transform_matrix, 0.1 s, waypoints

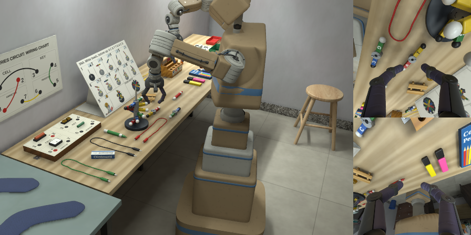R 354 -302 152, -24 29 -93, -76 -65 0, 38, tips 0 -28 146, 0 27 146. L 395 117 77, 7 -18 -98, 94 35 0, 38, tips 0 28 146, 0 -27 147. Base. Camera -13 1722 910, 16 -86 -49, -98 -20 3
right matrix: 0.603 -0.759 -0.244 0.354 -0.702 -0.651 0.289 -0.302 -0.378 -0.003 -0.926 0.152; gripper: 0.038; thumb: 0.000 -0.028 0.146; index: 0.000 0.027 0.146
left matrix: -0.345 0.936 0.066 0.395 0.920 0.351 -0.177 0.117 -0.189 -0.001 -0.982 0.077; gripper: 0.038; thumb: 0.000 0.028 0.146; index: 0.000 -0.027 0.147
base: 0.000 0.000 0.000

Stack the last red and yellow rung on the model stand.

right matrix: 0.603 -0.759 -0.245 0.354 -0.703 -0.651 0.288 -0.302 -0.378 -0.002 -0.926 0.152
left matrix: -0.345 0.936 0.065 0.398 0.920 0.351 -0.177 0.112 -0.189 -0.001 -0.982 0.052; gripper: 0.037
